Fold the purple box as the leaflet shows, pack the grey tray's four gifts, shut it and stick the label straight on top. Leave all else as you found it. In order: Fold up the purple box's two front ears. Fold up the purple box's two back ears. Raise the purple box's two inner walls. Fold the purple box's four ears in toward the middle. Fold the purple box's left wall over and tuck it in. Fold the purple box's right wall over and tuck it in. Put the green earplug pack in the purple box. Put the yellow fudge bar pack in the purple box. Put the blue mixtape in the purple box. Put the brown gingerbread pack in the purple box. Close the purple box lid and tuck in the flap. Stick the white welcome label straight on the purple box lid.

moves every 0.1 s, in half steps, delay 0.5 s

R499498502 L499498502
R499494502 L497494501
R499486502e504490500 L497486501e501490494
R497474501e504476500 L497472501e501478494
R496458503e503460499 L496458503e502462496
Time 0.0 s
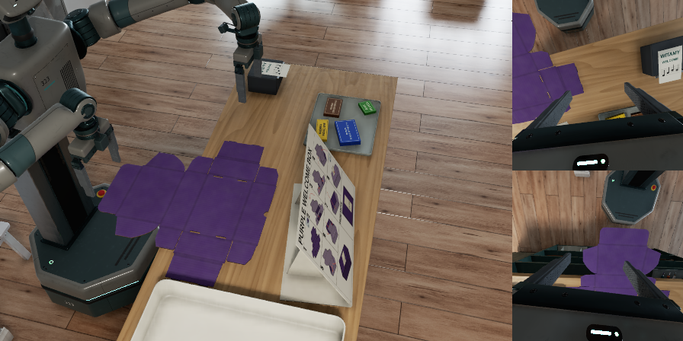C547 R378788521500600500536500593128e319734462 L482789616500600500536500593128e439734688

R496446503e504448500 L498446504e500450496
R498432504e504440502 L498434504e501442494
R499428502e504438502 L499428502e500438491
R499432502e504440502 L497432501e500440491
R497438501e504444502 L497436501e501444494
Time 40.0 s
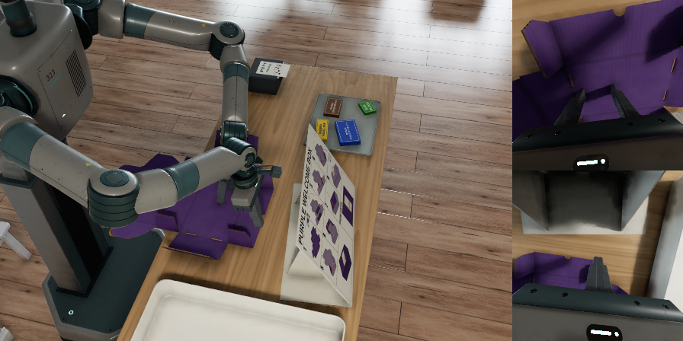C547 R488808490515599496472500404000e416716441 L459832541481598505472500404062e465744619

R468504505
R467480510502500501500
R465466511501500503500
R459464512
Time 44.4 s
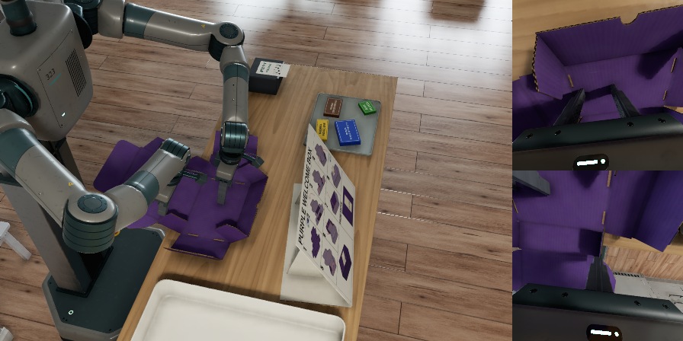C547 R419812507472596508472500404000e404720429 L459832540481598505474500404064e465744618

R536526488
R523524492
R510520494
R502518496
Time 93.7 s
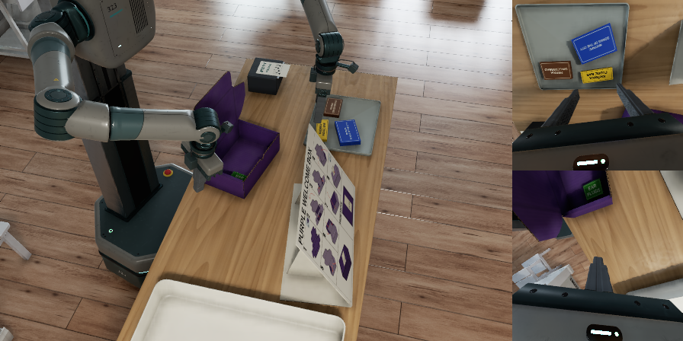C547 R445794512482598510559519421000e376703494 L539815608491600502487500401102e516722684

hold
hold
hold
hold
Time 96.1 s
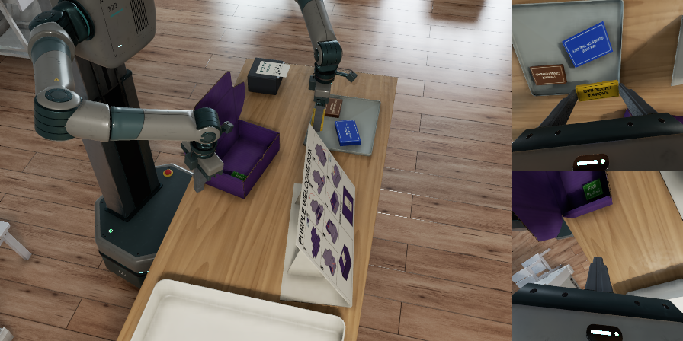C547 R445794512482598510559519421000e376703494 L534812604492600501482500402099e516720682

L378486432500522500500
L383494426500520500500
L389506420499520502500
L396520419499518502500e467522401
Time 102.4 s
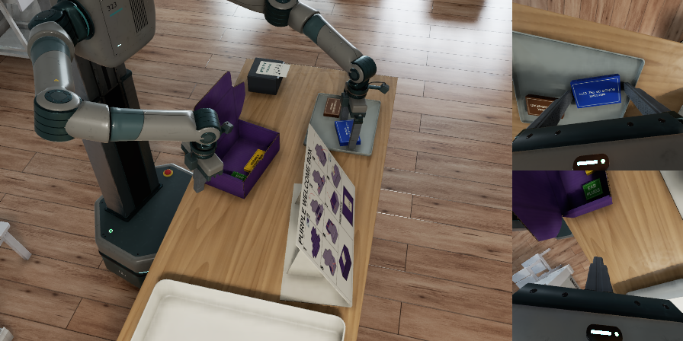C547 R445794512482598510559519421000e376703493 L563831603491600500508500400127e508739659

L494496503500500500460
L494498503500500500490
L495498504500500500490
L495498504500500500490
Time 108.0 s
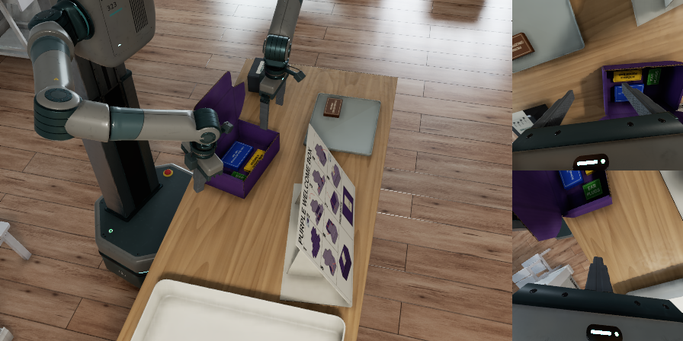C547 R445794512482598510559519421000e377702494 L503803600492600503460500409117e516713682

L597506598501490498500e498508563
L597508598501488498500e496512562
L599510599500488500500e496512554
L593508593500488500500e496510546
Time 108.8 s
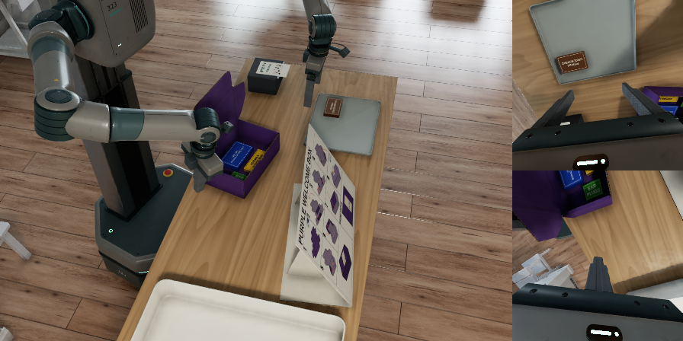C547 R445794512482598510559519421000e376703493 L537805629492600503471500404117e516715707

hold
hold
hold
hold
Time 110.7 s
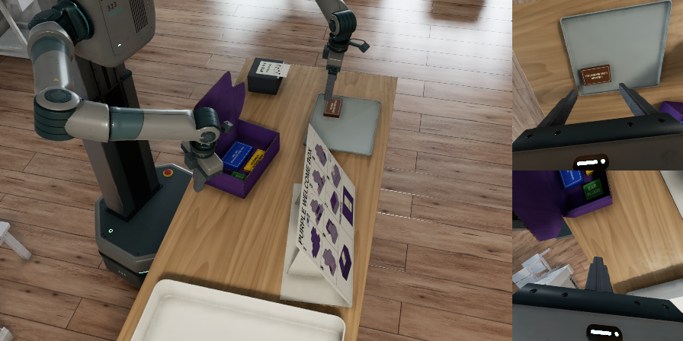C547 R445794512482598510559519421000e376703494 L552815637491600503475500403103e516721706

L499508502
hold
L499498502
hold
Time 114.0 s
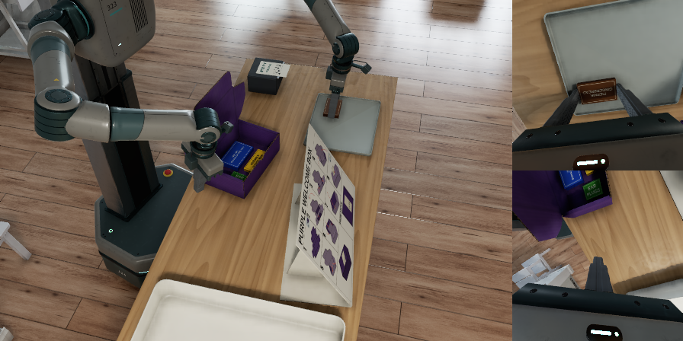C547 R446794512482598510559519421000e376703493 L554829636492600502475500403089e516727702

L392456419499512502500
L386472413499512502500e501488435
L385478415499512502500e500490425
L381482413500512500500e497490421
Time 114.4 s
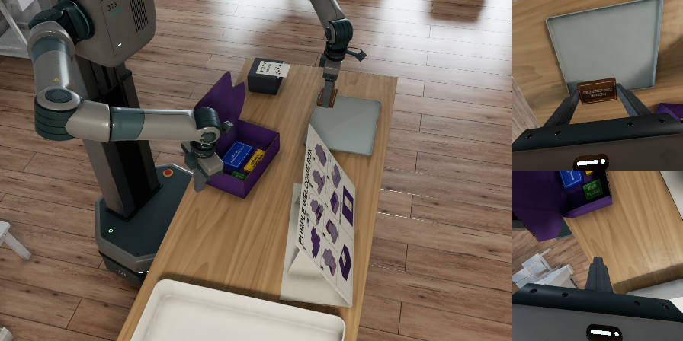C547 R445794512482598510559519421000e376704493 L544811629492600502472500404089e517717702

L379488417500512500500e495494417
L377494420500512500500e491498411
L375496424499510502500e488498412
L373500427499508502500
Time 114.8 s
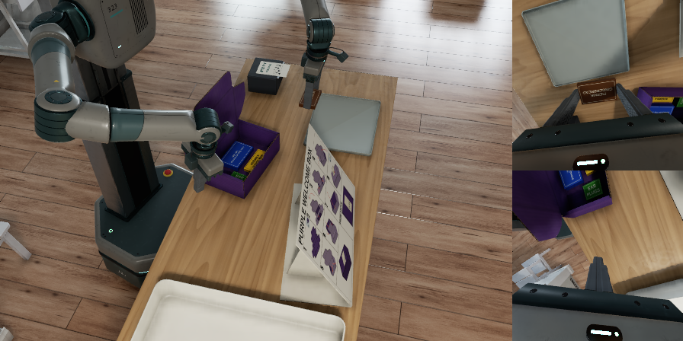C547 R446793512482598510559519421000e376703494 L527803616492600503466500406089e517713693

L372500429499508502500
L372502429
L372508429499506502500
L375520433499506502500e470520400
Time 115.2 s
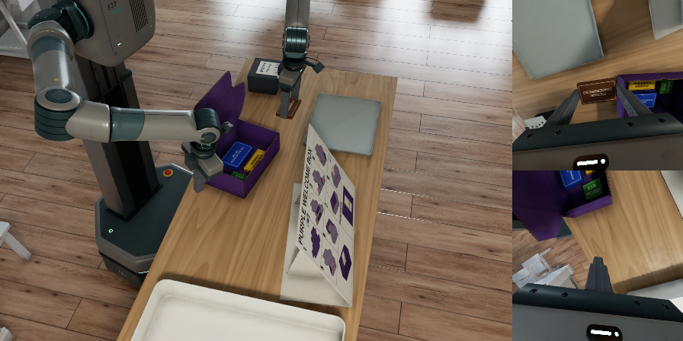C547 R445794512482598510559519421000e376703493 L508802602493600504459501409089e516712680

L386538438500506500500e464528399
L416572454e469546422
L446602473500504500500e476570448
L474610488497502501500e482578470
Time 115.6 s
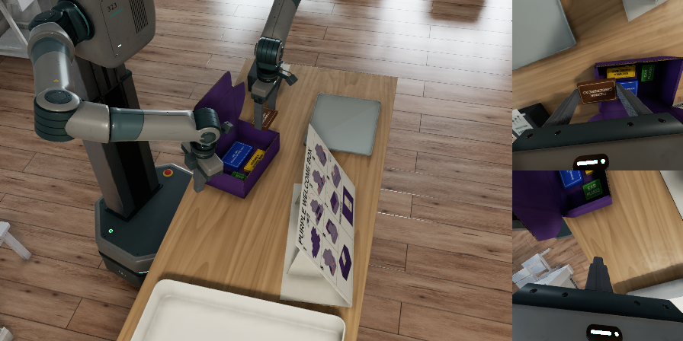C547 R445794512482598510559519421000e376704494 L488802590493600504456501410089e512713665

L489600499e486572483
L496568503e492546493
L498536504
hold
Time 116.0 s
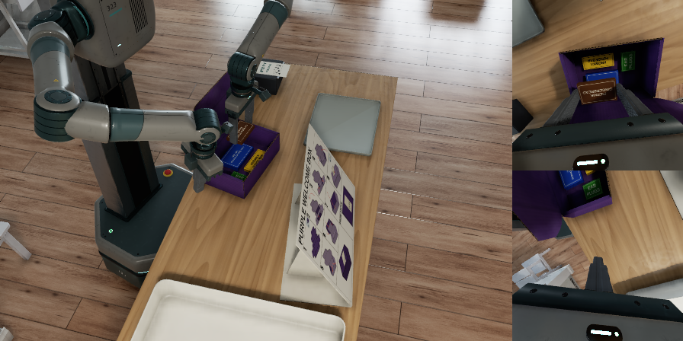C547 R445794512482598510559519421000e376704494 L471810581493600505453501412089e507719651

hold
hold
hold
hold
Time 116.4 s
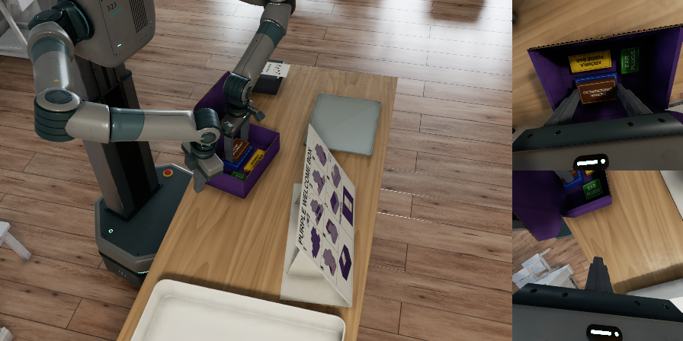C547 R446794512482598510559519421000e377703494 L469825580492600504453500412089e506728650

hold
L502498505
hold
hold
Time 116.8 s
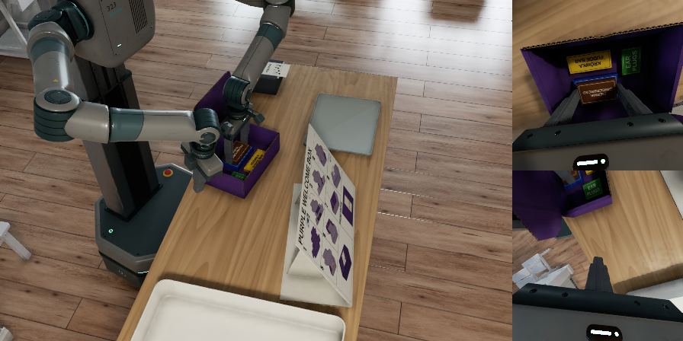C547 R445794512482598510559519421000e376703494 L469826580492600504452500412089e506728650

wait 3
L499504502
L499508502
L498514504
L500514504
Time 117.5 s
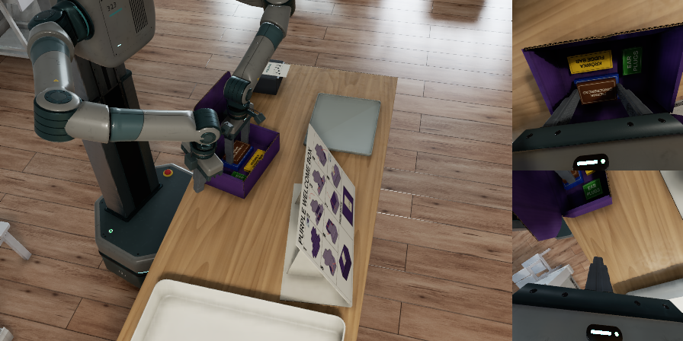C547 R445794512482598510559519421000e376703493 L469826580492600504452500412089e506728650

L500498504
hold
hold
hold
hold
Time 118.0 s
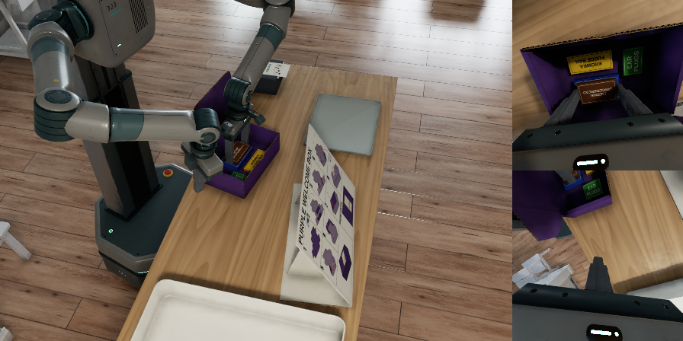C547 R445794512482598510559519421000e376703493 L469827580492600504452500412089e505729650

L499498502
R501480514 L499478502500500500510
R507446538 L498434504500500500509
R512410561 L502392508500496500500
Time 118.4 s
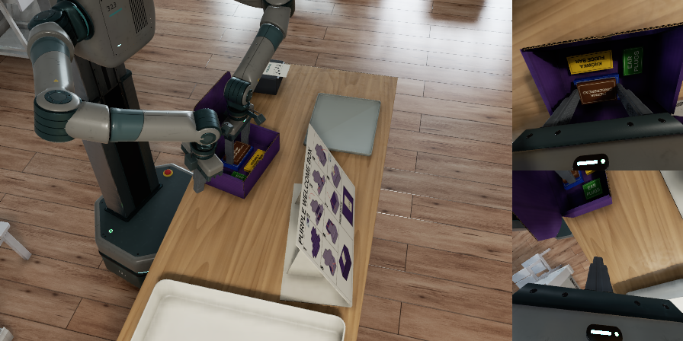C547 R445794512482598510559519421000e377703494 L469827580492600504453500412089e506729650

R515388577 L513370518500488500500e516420525
R518378585e520462513 L528378533504476500500e520422538
R516378584e531434526 L540404544506464501500e519438549
R516380584 L549436552508456502500e520458556
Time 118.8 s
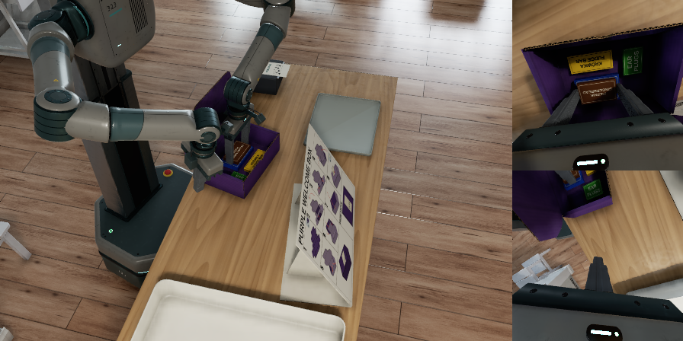C547 R446791513482598510559519421000e377702494 L469824580492600505453500412098e506727650

R517382586e537424536 L555458555508452502500
R513394598e540438535 L557470558509452500500
R509414614e545444535 L558474556509450500500
R500444627e550456538 L555478557509450500500
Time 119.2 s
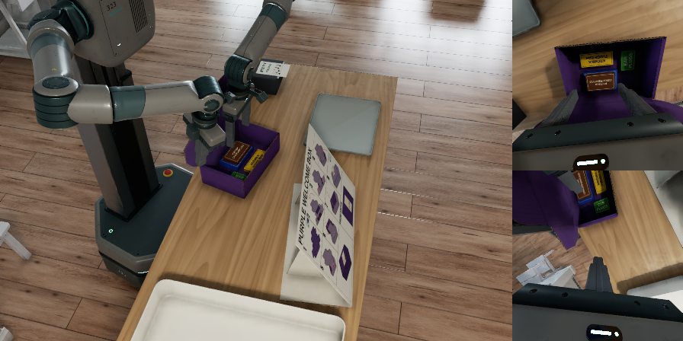C547 R449773526482598510559518421000e380694496 L473805584492600505462501407098e509714656

R494472638e553464540 L555478557507450499500
R491492643 L555476557507450499500
R489504646 L554478556509450500500
R489506626 L549478556509450500500
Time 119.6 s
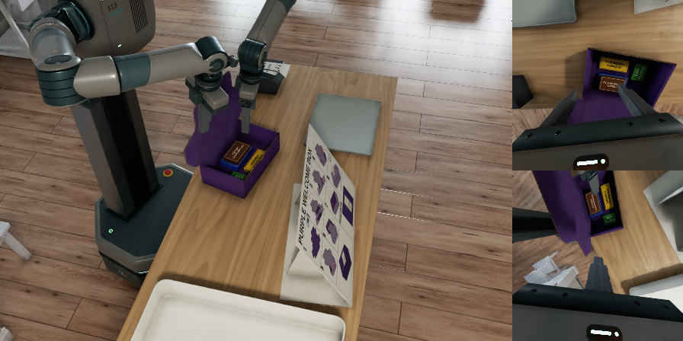C547 R451756540482598510559518421000e385682502 L482799592490599507488506401098e512709666

R491504584 L539478555509450500500
L526480553509450500500
R495500513 L511480551510450499500
L498482549510450499500
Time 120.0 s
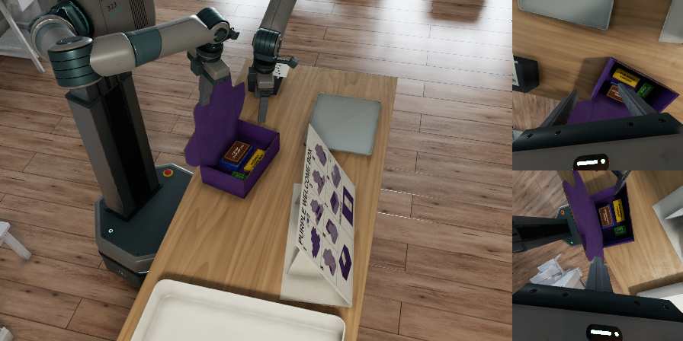C547 R451753563482598509559518421000e394676508 L491796601488599508517510402098e515707677

L487482550510452499500
L478482549512452499500
L471482550512452499500
L464482549512450499500e497480526
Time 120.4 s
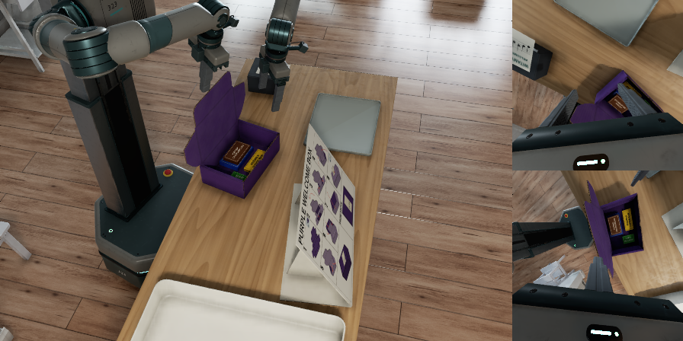C547 R450754573482598509559519421000e399675512 L497793610485599508543514411098e516705686

L461482547512450499500
L459482546512450499500
L458484548513452498500
L458484548513452498500
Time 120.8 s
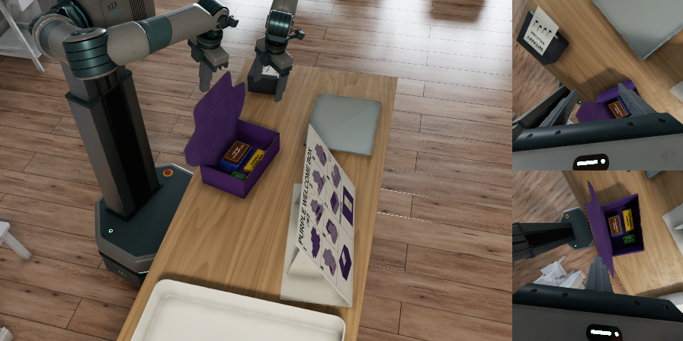C547 R450754573482598510559519421000e398675512 L495790617484598510566518427098e516703693

L456484547512452499500
L454484543512450499500
L450486539512450499500e495480522
L438490519512454499500e497482496
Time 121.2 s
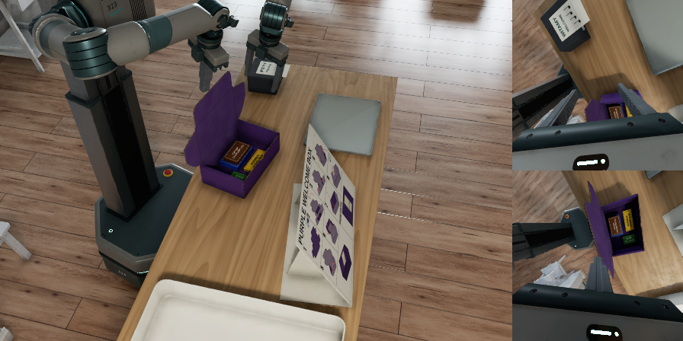C547 R450754573482598510559519421000e398675512 L489788625482598511584522450098e516699698

L421500487509464500500e500488454
L419506465506476501500
L442506469
L469502481
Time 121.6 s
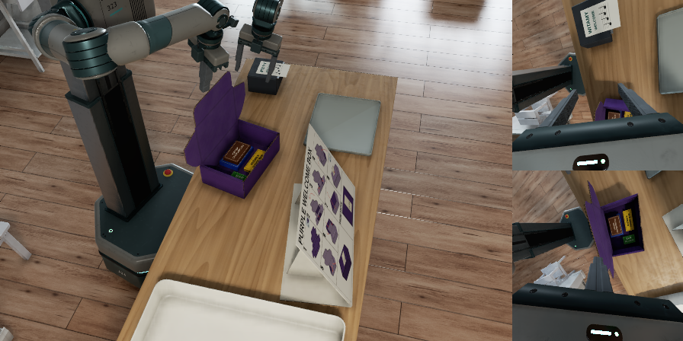C547 R450754573482598510559519421000e398675512 L482785632479597512594523476098e515696704

hold
hold
hold
L497500501
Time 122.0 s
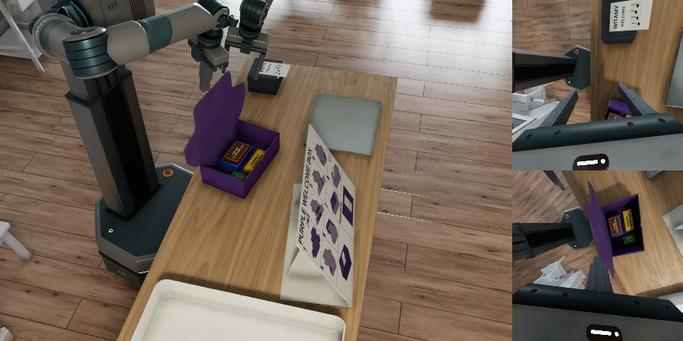C547 R450754573482598510559519421000e399675512 L471786629478597512597523493098e515695696

hold
L496500498
R498500499 L496500495
hold
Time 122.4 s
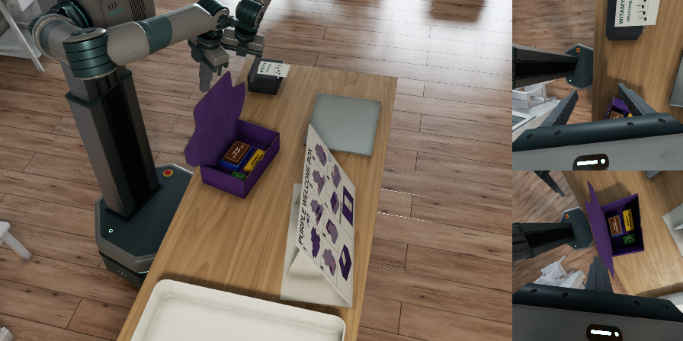C547 R450754573482598510559519421000e398675512 L469786629477597512597524493098e515695695

hold
hold
hold
R496522500 L497498501500500500462
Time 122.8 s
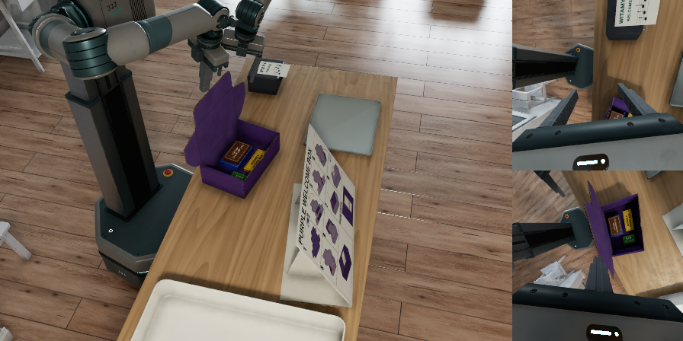C547 R450754573482598510559519421000e398675512 L469786628477597512597524493098e515695695

R495542502
R495542502
R497526501
R506510497
R513508493 L497500501
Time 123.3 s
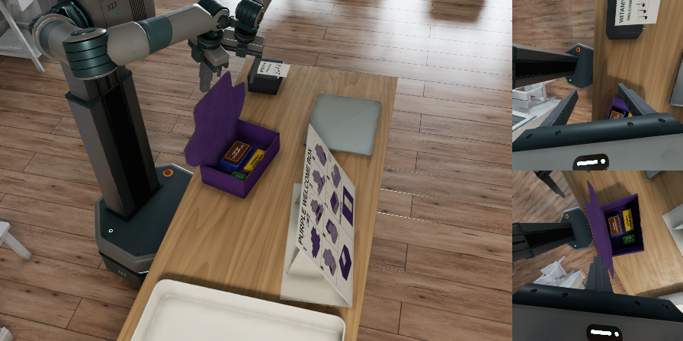C547 R450754573482598510559519421000e399676511 L469786628477597512597524493084e515695694

R523508487
R533510481
R545516476
R552524471e528522511
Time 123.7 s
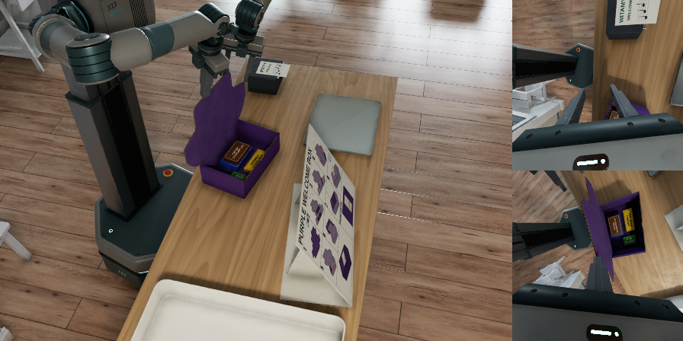C547 R450759573482598510559519421000e399678511 L469786628477597512597524493060e515695694

R555536470e532526513
R551550473
R541566479
R529578484
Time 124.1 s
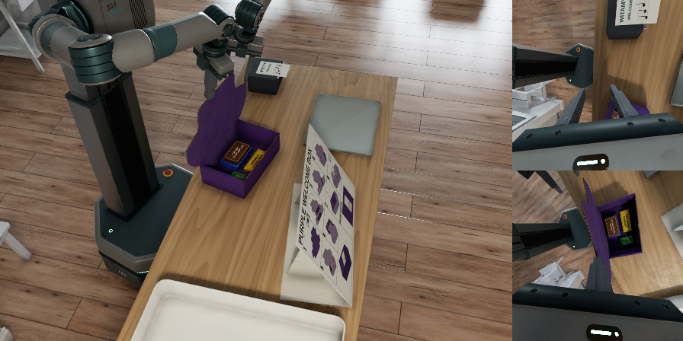C547 R455759570482598510559519421000e401680511 L469786628477597512597524493060e515695694

R514578491
R497574501
R486568509
R482562508
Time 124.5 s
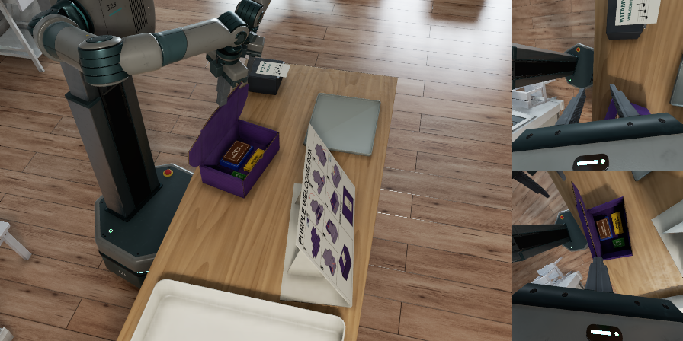C547 R464764565481598510559519421000e406684513 L469786628477597512597524493060e515695694

R485556508
R490548506
R494534503
hold
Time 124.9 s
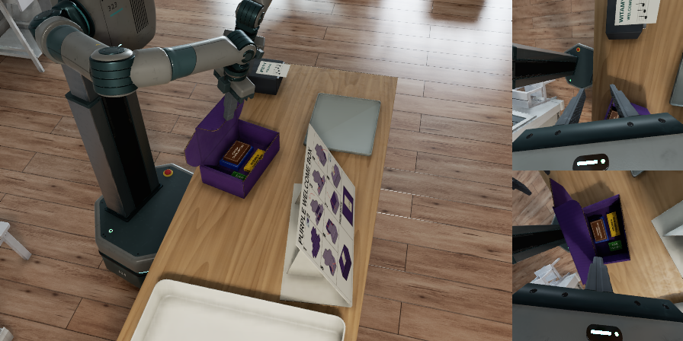C547 R466776564481598510559519421000e408691513 L469786628477597512597524493060e515695694

hold
R495494502
R496454498e495476502
R491414488e480452498
